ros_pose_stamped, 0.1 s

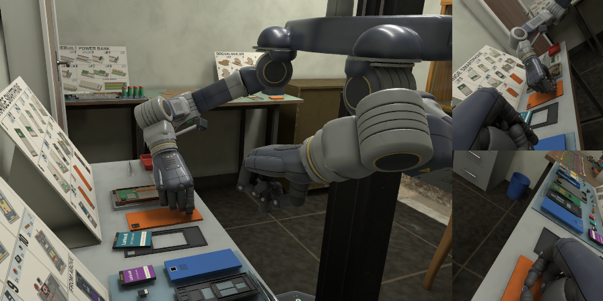R 415 46 1, -14 2 -99, -1 100 2, 0, tips 17 36 106, 19 54 108, 6 44 67, -10 41 60, -22 41 55. L 367 313 135, 12 -31 -94, -33 88 -34, 0, tips 21 -44 80, 18 -47 124, 6 -44 75, -10 -40 66, -22 -39 60. Base. Camera 611 757 380, -36 -88 -30, -93 36 3
right_pose: {position: {x: 0.4147, y: 0.0459, z: 0.0012}, orientation: {x: 0.005, y: -0.998, z: -0.008, w: 0.069}}
right_gripper: {position: 0.0000}
right_thumb: {thumb_x: 0.0171, thumb_y: 0.0361, thumb_z: 0.1062}
right_index: {index_x: 0.0188, index_y: 0.0543, index_z: 0.1076}
right_middle: {middle_x: 0.0064, middle_y: 0.0438, middle_z: 0.0674}
right_ring: {ring_x: -0.0098, ring_y: 0.0412, ring_z: 0.0598}
right_little: {little_x: -0.0216, little_y: 0.0407, little_z: 0.0548}
left_pose: {position: {x: 0.3673, y: 0.3127, z: 0.1354}, orientation: {x: -0.174, y: 0.970, z: -0.168, w: 0.033}}
left_gripper: {position: 0.0000}
left_thumb: {thumb_x: 0.0213, thumb_y: -0.0439, thumb_z: 0.0805}
left_index: {index_x: 0.0177, index_y: -0.0470, index_z: 0.1243}
left_middle: {middle_x: 0.0060, middle_y: -0.0435, middle_z: 0.0747}
left_ring: {ring_x: -0.0102, ring_y: -0.0402, ring_z: 0.0660}
left_little: {little_x: -0.0224, little_y: -0.0387, little_z: 0.0599}
base: {forward: 0.0000, left: 0.0000, turn_left: 0.000}

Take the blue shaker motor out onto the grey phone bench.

right_pose: {position: {x: 0.4147, y: 0.0460, z: 0.0012}, orientation: {x: 0.005, y: -0.998, z: -0.008, w: 0.069}}
right_thumb: {thumb_x: 0.0171, thumb_y: 0.0351, thumb_z: 0.1062}
right_index: {index_x: 0.0188, index_y: 0.0553, index_z: 0.1076}
right_middle: {middle_x: 0.0063, middle_y: 0.0439, middle_z: 0.0669}
right_ring: {ring_x: -0.0099, ring_y: 0.0416, ring_z: 0.0594}
right_little: {little_x: -0.0211, little_y: 0.0405, little_z: 0.0543}
left_pose: {position: {x: 0.3673, y: 0.3127, z: 0.1353}, orientation: {x: -0.174, y: 0.970, z: -0.168, w: 0.033}}
left_thumb: {thumb_x: 0.0213, thumb_y: -0.0440, thumb_z: 0.0805}
left_index: {index_x: 0.0175, index_y: -0.0478, index_z: 0.1249}
left_middle: {middle_x: 0.0060, middle_y: -0.0435, middle_z: 0.0746}
left_ring: {ring_x: -0.0103, ring_y: -0.0395, ring_z: 0.0665}
left_little: {little_x: -0.0226, little_y: -0.0381, little_z: 0.0604}
